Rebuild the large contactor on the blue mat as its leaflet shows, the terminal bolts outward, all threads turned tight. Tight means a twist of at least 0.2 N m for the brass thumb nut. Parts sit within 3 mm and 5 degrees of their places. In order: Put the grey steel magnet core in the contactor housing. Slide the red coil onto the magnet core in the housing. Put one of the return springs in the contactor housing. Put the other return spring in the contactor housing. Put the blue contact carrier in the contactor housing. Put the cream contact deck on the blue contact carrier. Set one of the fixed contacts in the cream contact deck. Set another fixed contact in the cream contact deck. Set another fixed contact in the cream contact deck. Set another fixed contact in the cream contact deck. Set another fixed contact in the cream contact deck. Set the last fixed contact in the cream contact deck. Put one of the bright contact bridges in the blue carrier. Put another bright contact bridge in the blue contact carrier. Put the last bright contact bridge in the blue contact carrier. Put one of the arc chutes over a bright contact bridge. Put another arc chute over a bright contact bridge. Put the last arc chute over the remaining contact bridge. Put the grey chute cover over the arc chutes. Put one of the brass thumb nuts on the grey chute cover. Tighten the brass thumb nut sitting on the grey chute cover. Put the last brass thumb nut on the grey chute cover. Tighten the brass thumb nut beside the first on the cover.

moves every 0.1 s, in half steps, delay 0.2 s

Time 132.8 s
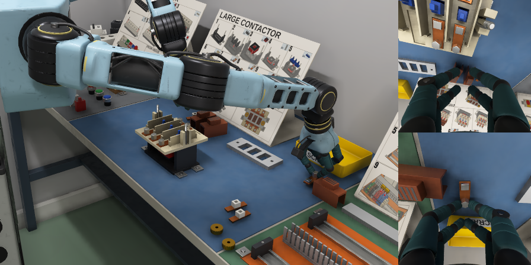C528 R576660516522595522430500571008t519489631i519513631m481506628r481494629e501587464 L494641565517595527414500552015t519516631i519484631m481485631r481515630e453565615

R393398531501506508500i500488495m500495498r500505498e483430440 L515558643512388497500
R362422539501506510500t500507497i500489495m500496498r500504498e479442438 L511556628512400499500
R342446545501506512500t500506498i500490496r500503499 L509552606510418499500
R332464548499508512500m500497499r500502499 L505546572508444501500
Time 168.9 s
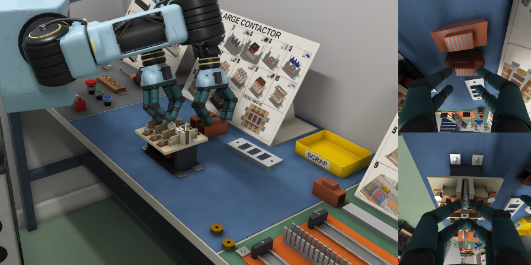C528 R482642538524591467578503563010t518488631i519514631m481505628r481494628e499566491 L514655567516593466590501544043t519529631i519470631m481470631r481529631e449570624

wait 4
Rt500514494i500477489m500488493r500512493 L500498498
hold
hold
hold
R498500498t500509497i500486495m500493497r500508497 L498500498t500490500i500510500m500509500r500491500
Rt500501499i500498499m500499499r500501499 Lt500487500i500512500m500512500r500488500
Rt500498500i500502500m500502500r500498500 L498502498t500487500i500512500m500512500r500488500
R498498498t500496500i500504500m500504500r500496500 Lt500498499i500501499m500508500r500492500
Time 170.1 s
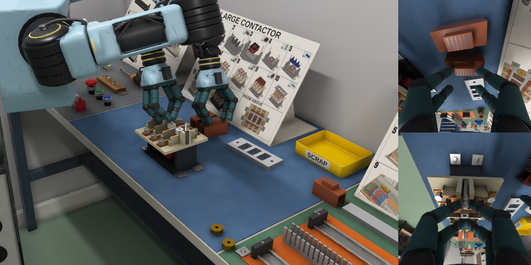C528 R482642538524591467578503563011t518488631i519514631m481506628r481494628e499566491 L514655566516593466590500544035t519525632i519474631m481474631r481526631e449570624

R498486498t500492500i500508500m500509501r500491501 Lt500492497i500513496m500508497r500492497
R502468498500504500500t500483500i500517500m500519502r500482502 Lt500485493i500524490m500516492r500484492
R515448492500522500500t500487500i500514500m500518503r500482503 Lt500480491i500532486m500522488r500478488
R533436486500546500500i500507500m500514502r500486502 Lm500517491r500483491
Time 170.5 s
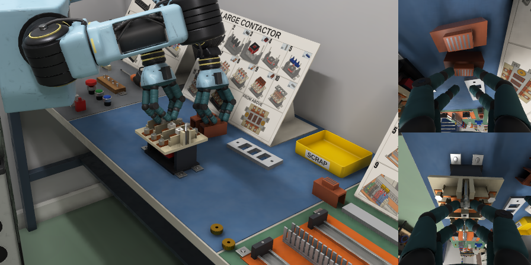C528 R482641538524591467578503563022t518481631i519520631m481512628r481488628e498566491 L514656566516593466590500544029t519521631i519476631m481485630r481515630e449570624

R556450477502576500500m500508501 Lt500481493m500510495r500490495
R575474469502602500500e508500449 Li500530487
R590496463502618500500r500498500e510512446
R596508458500626500500e510520444 L498496498
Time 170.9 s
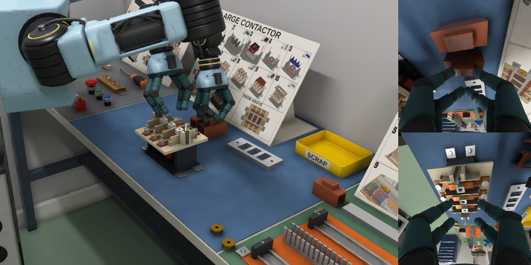C528 R487633536514592462591503541043t518471631i519530631m481528631r481472631e499563484 L514656566516593466590500544028t519520630i519477631m481494625r481506625e449570624

R596512458500630498500e508522447 L498484498
R596514456500630498500 L496464498
R596514456500630498500 L493430493500498498500
R595514454500630498500 L484398484500496498500
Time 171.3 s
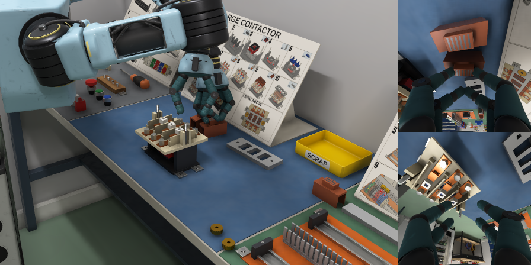C528 R501634530487592462597503474043t518470631i519530631m481529631r481471631e500566476 L514655566516593466590501544028t519520630i519476631m481494625r481506625e449569624

R595514454500630498500 L467376464498494496500
R593514455498630498500 L447370440495490495500
R593512455498630496500e497518454 L425388414493486493500
R591514455498630496500e495514454 L407412394493484491500
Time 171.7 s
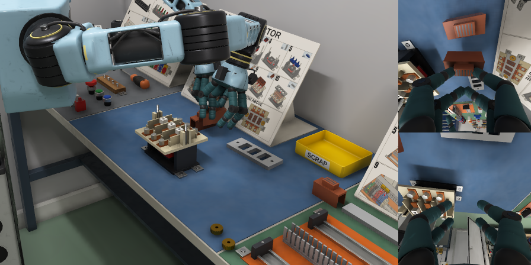C528 R516637524466592479556503417043t518470631i519530631m481529631r481471631e501571467 L512640563518592466589499546028t519520630i519476631m481494625r481506625e444558625

R591512455498630496500e493510455 L395438380491482489500
R591514455500630498500 L391460376491482489500t500482493i500531486e472392417
R591514455500630498500 L398480387491484491500e472400401
R589514455500630498500 L413498408493486493500e475414392
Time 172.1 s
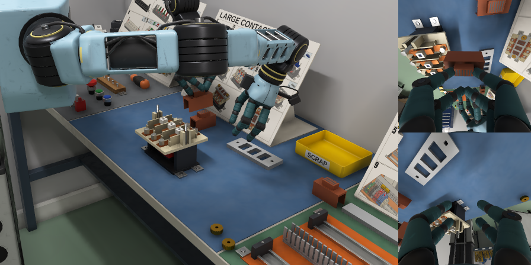C528 R531639517461592505489501401043t518470631i519530631m481529631r481471631e500573459 L499626547527590465584496554028t519520630i519477631m481494625r481506625e439542619

R588512457498630498500 L438516439e485444411
R588512459498630498500 L464528468496494498500e496470434
R588512461498630498500 L483526490e504492463
R588514463498630498500 L492516499
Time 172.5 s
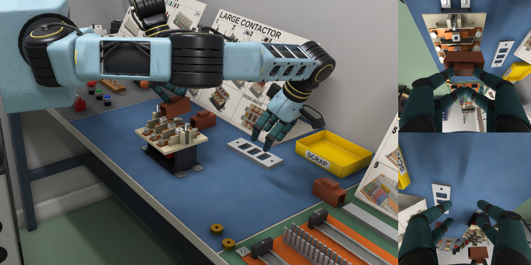C528 R546641511473592529427501431043t518470631i519530631m481529631r481471631e498574452 L487625533533587464580494560028t519520630i519477631m481494625r481506625e436530603

R588512463498630498500
R586512464498630498500
R586510464500630498500
R585512466500628498500
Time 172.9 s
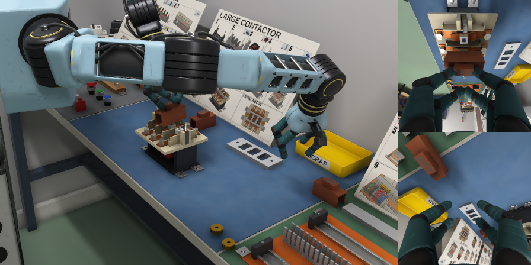C528 R560644505498593538400500495043t518470631i519530631m481529631r481471631e496574448 L486628532533587464579495561028t519520630i519477631m481494625r481506625e436530601

R577512469500618498500e508500517
R568514476500602498500e513512525
R548520484500576498500
R531528490500550498500
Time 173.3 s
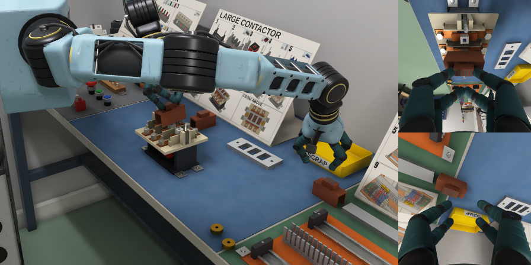C528 R574646498521593531419499559043t518470631i519530631m481529631r481471631e496574449 L486628532533587464579495561028t519520630i519477631m481494625r481506625e436530601

R516522496
R504514500498512498500
hold
hold
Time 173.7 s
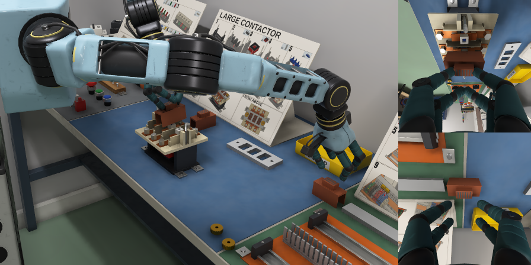C528 R580650496529593524438499579043t518470631i519530631m481529631r481471631e498576452 L486628532533587464579495561028t519520630i519477631m481494625r481506625e436530601

R496498502500500500500
hold
hold
hold
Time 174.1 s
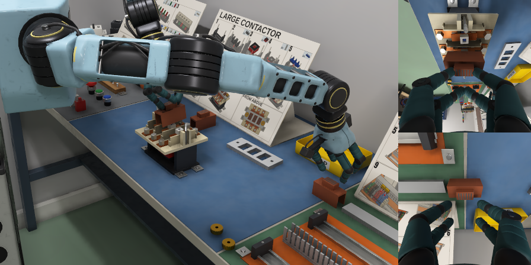C528 R580650496530593523439500580043t518470631i519530631m481529631r481471631e498576452 L485628532533587464579495561028t519520630i519477631m481494625r481506625e436530601

hold
R496496502
R495496505 L496500502
hold
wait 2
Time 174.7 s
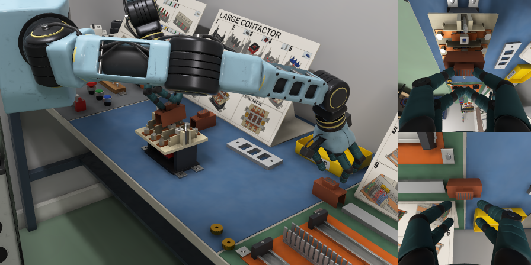C528 R580650497529593523439500579043t518470631i519530631m481529631r481471631e498576452 L486628532533587464579495561028t519520630i519477631m481494625r481506625e436530601

hold
L496502500500502500500
L498506502500502502500
L498510502500504504500
L498510502
L498508502
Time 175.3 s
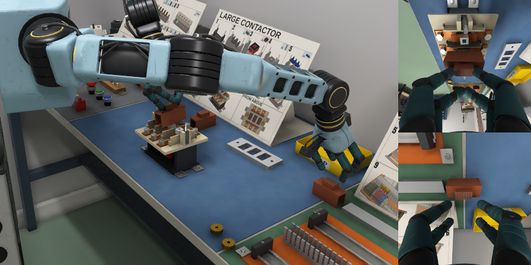C528 R580650497530593523439500579043t518470631i519530631m481529631r481471631e498576452 L485629532533587463580495560028t519520630i519477631m481494625r481506625e437531602

L496506502
L495504505
L494504503
L496504502
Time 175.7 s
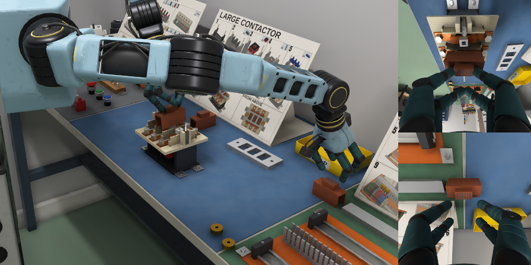C528 R580650497529593523439500579043t518470631i519530631m481529631r481471631e498576452 L486630533531588463580496559028t519520630i519477631m481494625r481506625e438532602

L500506500504500502500
L502508496509500507500
L503508494513500511500
L505508491516500512500
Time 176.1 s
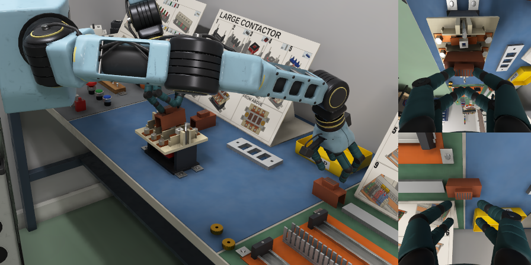C528 R580650497530593523439500579043t518470631i519530631m481529631r481471631e498576452 L486631533531588464580496559028t519520630i519477631m481494625r481506625e439533602

L503510492513500511500
L501510494511500507500
L498510496
L496506496
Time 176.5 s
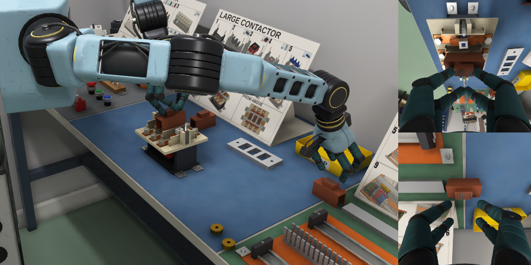C528 R580650497529593523439500579043t518470631i519530631m481529631r481471631e498576452 L487633532525592471581497559028t519520630i519477631m481494625r481506625e443536601

L494506499498500502500
L498506500496500504500t500483494i500532485
L500510504493500507500
L503512506493500507500
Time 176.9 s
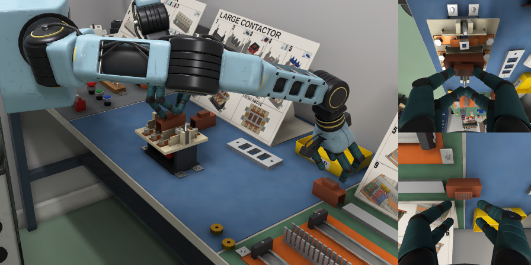C528 R580650497530593523439500579043t518470631i519530631m481529631r481471631e498576452 L486634531524593472581497559028t519520630i519477631m481494625r481506625e444537600

L500512504
L500510504
L498508502
hold
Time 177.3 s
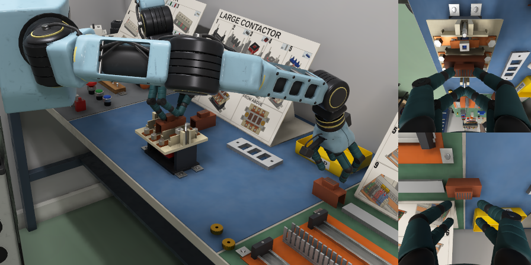C528 R580650497529593523439500579043t518470631i519530631m481529631r481471631e498576452 L487636531521593469581502559028t519521631i519477631m481494625r481506625e445540603

L496504500
hold
hold
hold
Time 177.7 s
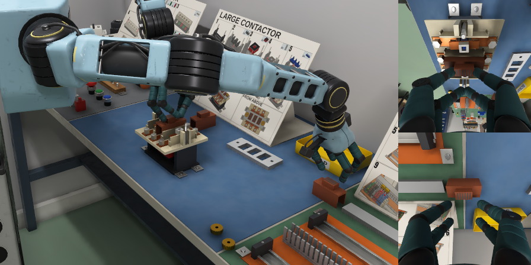C528 R580650497530593523439500579043t518470631i519530631m481529631r481471631e498576452 L487637531521593469581502559028t519521631i519477631m481494625r481506625e446541602

R498512500 L498500502
R498524498
R498530498
R496528500
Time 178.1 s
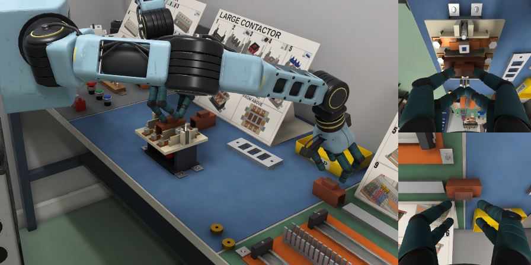C528 R580652496530593523439500579043t518470631i519530631m481529631r481471631e498577452 L487637531521593469581502559028t519521631i519477631m481494625r481506625e446541602

R496518500500502498500
hold
R496502500
R496500500500500500500
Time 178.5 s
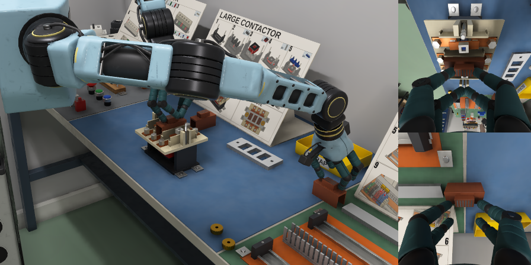C528 R580655496530593523440500580043t518470631i519530631m481529631r481471631e498578452 L487637531521593469581502559028t519521631i519477631m481494625r481506625e446541602

hold
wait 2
Rt500505500i500494500m500495500r500505500 Lt500487496i500524490m500507496r500493496
Rt500512500i500488500m500489500r500511500 L496496500t500495499i500509498m500502499r500498499
Ri500488500m500489500r500511500 L496486500t500501500i500499500m500499500r500501500
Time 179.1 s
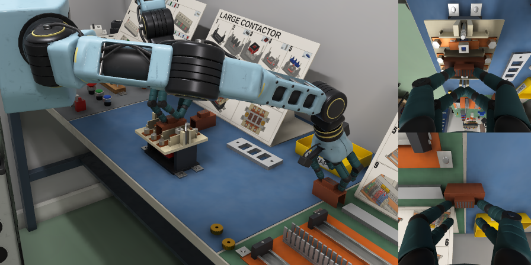C528 R580656496530593523440500580043t518470631i519530631m481529631r481471631e498578452 L487637531521593469581502559028t519521631i519477631m481494625r481506625e446541602

Rt500511500i500488500m500489500r500511500 L498472502t500503500i500497500m500497500r500503500
Rt500503499i500493498m500497499r500503499 L504456516500500500500t500505500i500495500m500495501r500505501
Rt500510496i500482493m500488495r500512495 L512448537t500509500i500492500m500484504r500516504
Rt500517493i500471487m500480490r500520490 L529476573t500506500i500495500m500483504r500518504
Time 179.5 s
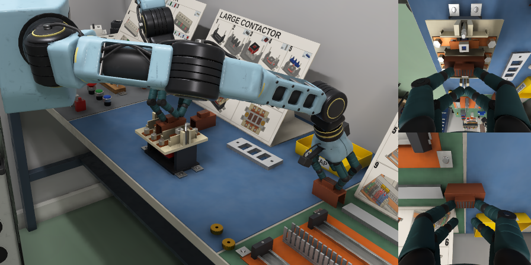C528 R580656496530593523440500580030t518478632i519524632m481518631r481481631e498578452 L487636531521593469581502559032t519523631i519475631m481492626r481507626e445540603

Rt500519492i500470486m500479489r500521489 L543514606t500503500i500499500m500484504r500516504
R496482502t500522492i500468486m500484492r500516492 L552548629500500498500m500490502r500510502
R494462503500498500500r500512494 L555566641m500494501r500506501
R483428506500494500500 L555570642502498498500
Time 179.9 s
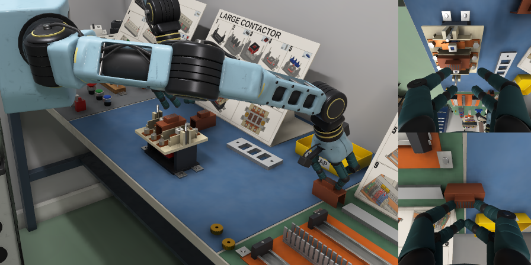C528 R580656496530593523440500580028t518479631i519522631m481506625r481494625e498578452 L492632543520593469581502559045t519530631i519469631m481475630r481525630e442544616

R467398512498484500500t500521492i500468485 L553570639
R434384524498470502500 L547564625502498498500
R402388536498454504500 L541554608e492566549
R371410548497438506500 L530542583e493560539
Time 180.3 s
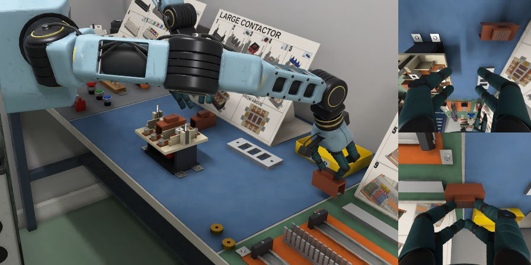C528 R578645497529593524436500577028t518479631i519523632m481505626r481494626e495572448 L502643564521593469581502559044t519530631i519470631m481471631r481529631e441555628

R352432556497428506500 L521528558e493548529
R342450559495422507500 L512518535e496530517
R338458561495420507500 L506508517502498498500e501516506
R336460562495420507500
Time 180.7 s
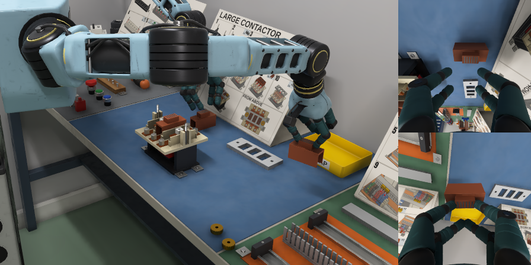C528 R559631505519594530416500554028t518479631i519523632m481505626r481494626e489567439 L507649577522593469581501559044t519530631i519470631m481471631r481529631e439563633

R336462562495420507500
R334462562495420507500e494480501
R334462562493420505500
R334464562493420505500
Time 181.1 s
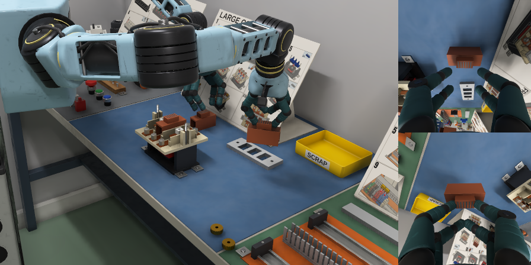C528 R534625515503595531401499515028t518479631i519523632m481505626r481494626e487565435 L507650578522593470580500560044t519530631i519470631m481471631r481529631e439563633

R334466562492420503500
R334472564492420503500
R342484561492422503500
R369518548494436503500
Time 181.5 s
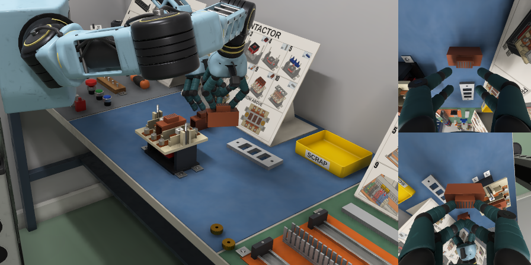C528 R508620524490596526404497473028t518479631i519523632m481505626r481494626e488561439 L507650578522593470580500560044t519530631i519470631m481471631r481529631e439563633

R404550536496454502500e526496549
R442562521498472502500e520506536
R469558510e515508524
R486538502
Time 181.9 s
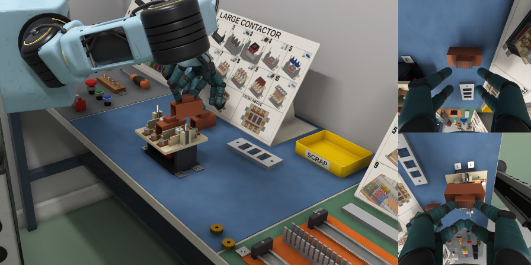C528 R489623532483597518418495444028t518479631i519523632m481505626r481494626e492559447 L507650578523593470580500560044t519530631i519470631m481471631r481529631e439563633

hold
hold
hold
hold
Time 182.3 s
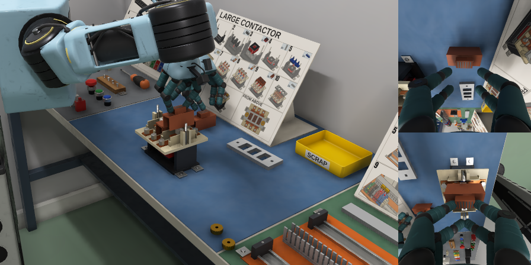C528 R487629532481597517420495440028t518479631i519523632m481505626r481494626e493560448 L507650578522593470580500560044t519530631i519470631m481471631r481529631e439563633

hold
hold
L498498498
R498500498
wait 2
R500502500
R500506500498500502500
R500510502
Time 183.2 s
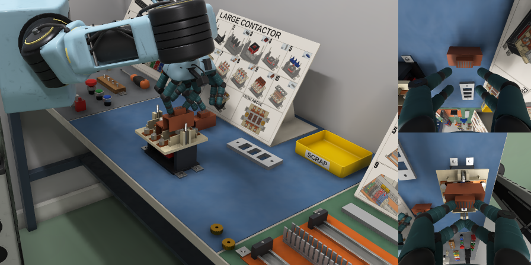C528 R487629532481597517420495440028t518479631i519523632m481505626r481494626e493560448 L507650578523593470580500560044t519530631i519470631m481471631r481529631e439563633

R498510502
R498508502
R496506500
R496504500
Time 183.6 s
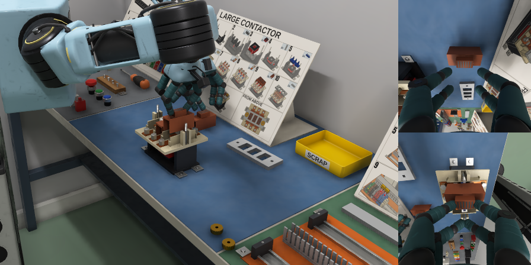C528 R487631532480597516420493440028t518479631i519523632m481505626r481494626e493561449 L507650578522593470580500560044t519530631i519470631m481471631r481529631e439563633

R496504500
R496504500
R500506496507500505500
R503506492513500511500
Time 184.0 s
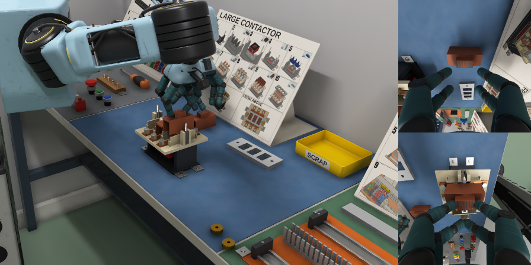C528 R487632533480597516420493440028t518479631i519523632m481505626r481494626e493561449 L507650578523593470580500560044t519530631i519470631m481471631r481529631e439563633

R507506489518500514500
R509506487518500512500
R505508491511500509500t501520493i499467485
R502508496
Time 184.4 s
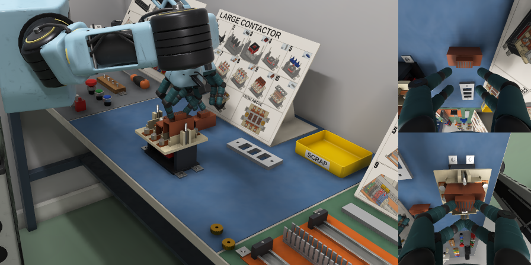C528 R488633532475594522420493440028t518479631i519523632m481505626r481494626e492565445 L507650578523593470580500560044t519530631i519470631m481471631r481529631e439563633

R500508502
R500506502502500500500
R498508500504500496500
R496510496505500491500
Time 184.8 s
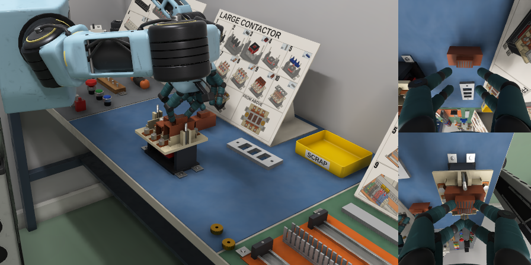C528 R488634531472593526421493439028t519479631i519523632m481505626r481494626e492566443 L507650578523593470580500560044t519530631i519470631m481471631r481529631e439563633

R493510495505500491500
R494510497
R496508498
R496508498
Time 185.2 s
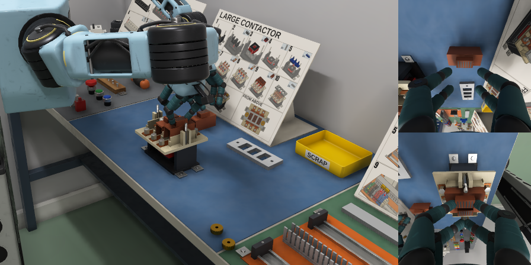C528 R488636531475593528421497439028t519479631i519523632m481505626r481494626e491567442 L507650578522593470580500560044t519530631i519470631m481471631r481529631e439563633

R498508498
hold
hold
hold
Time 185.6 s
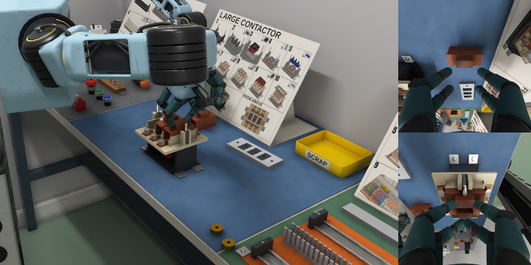C528 R488637531476593528421498439028t519479631i519523632m481505626r481494626e491568441 L507650578522593470580500560044t519530631i519470631m481471631r481529631e439563633

hold
L500512498
L500526498
L500532498
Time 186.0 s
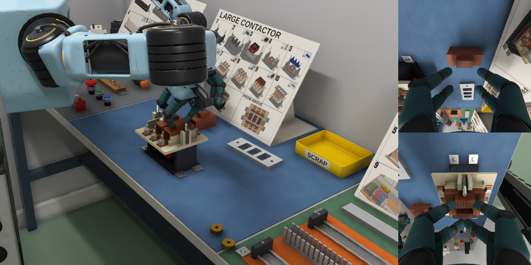C528 R488637531476593528421498439028t519479631i519523632m481505626r481494626e491568441 L507650578523593470580500560044t519530631i519470631m481471631r481529631e439563633

L498530498
L498520498
hold
hold
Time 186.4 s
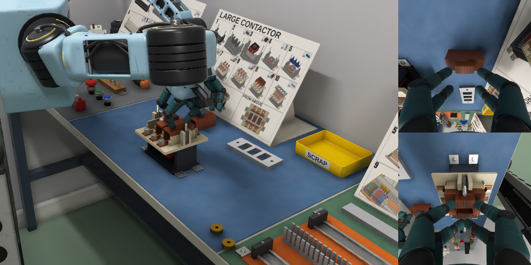C528 R488637531476593528421498439028t519479631i519523632m481505626r481494626e491568441 L507655578522593470580500560044t519530631i519470631m481471631r481529631e441565633

hold
hold
R498500500
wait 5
Ri501467484
Rm500489494r500511494
Rt500519493i500468485m500490494r500510494 Lt500499500i500501500m500500501r500500501
Rt500509498i500484495m500496498r500504498 Lt500488500i500512500m500511501r500489501
Rt500499500i500501500m500502500r500498500 L498500500
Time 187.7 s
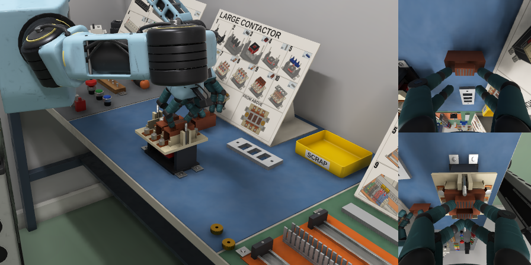C528 R488637531476593528421498439028t519479631i519523632m481505626r481494626e491568441 L507656578523593470580500560043t519530631i519470631m481471631r481529631e441566632

R498492500t500498500i500502500m500505500r500495500 Lt500488500i500513500m500512500r500487500
R498480500t500496500i500504500m500506501r500494501 Lt500497499i500507498m500505498r500495498
R504456502t500489500i500511499m500518503r500482503 Lt500490496i500518493m500513494r500487494
R512430503500500498500t500476500i500523499m500532505r500469505 Lt500483492i500528487m500521489r500479489
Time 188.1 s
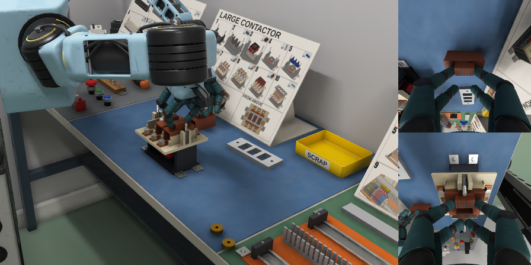C528 R488636531476593528421498439033t519476631i519526632m481509626r481490626e491567441 L507656578522593470580500560030t519522632i519476632m481483631r481517631e441566633

R544436511493498493500t500477500i500522499m500535504r500466504 Lt500481492i500530486m500522489r500478489
R585466522486496488500t500485499i500515499r500474502 L496500500t500479492i500531486m500516492r500484492
R621508532480496482500m500515500e536484586 L496492500
R639542538477494479500t500499500i500502500r500493500e541492604 L498478500
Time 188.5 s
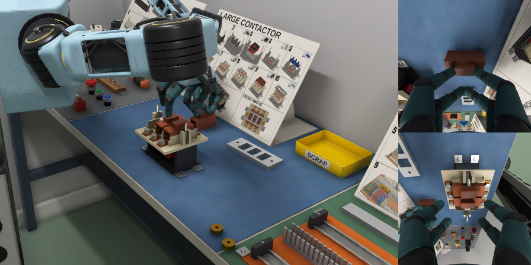C528 R494628532478594526421499439078t519453631i519547631m481542631r481458631e492564443 L507656577522593470580500560028t519522630i519478631m481494625r481505626e441566632

R647562537475494477500 L493450495
R647572537475494477500 L486416484500502498500
R643580533477496477500 L471392461498502496500
R635588532479496476500 L454382437497500494500
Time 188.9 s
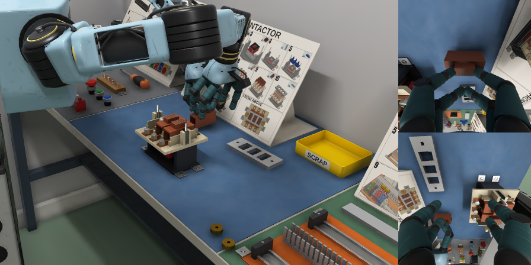C528 R516635537487598513423498436081t519452631i519549631m481548631r481452631e498564460 L507650577523593470580500560028t519522631i519478631m481494626r481505626e439563633

R612596525481496478500 L438384415495500493500
R581600519486496482500 L426390400495500491500
R550590510 L421396391493500491500
R525574505 L416398387493500491500e473422461
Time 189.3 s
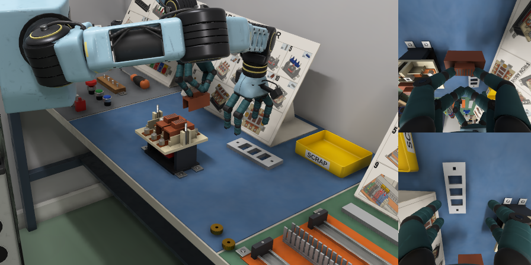C528 R535649542496600502424498435081t519452631i519549631m481548631r481452631e501572476 L499632566527591468580498560028t519521631i519478631m481494626r481505626e434551632

R510550501 L414418383493500493500
L413448381493500491500
L426494400
L447540430495502495500
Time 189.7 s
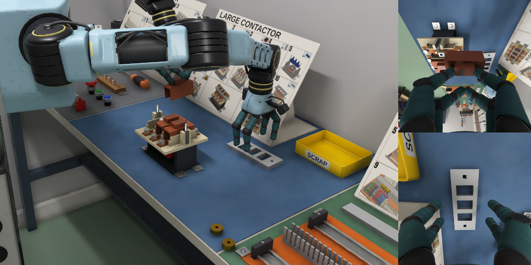C528 R539659542499600500425500434081t519452631i519549631m481548631r481452631e502577481 L487618548532588466579495561028t519521631i519478631m481494626r481505626e430538625

L467562460
L482562482
L489544493
hold
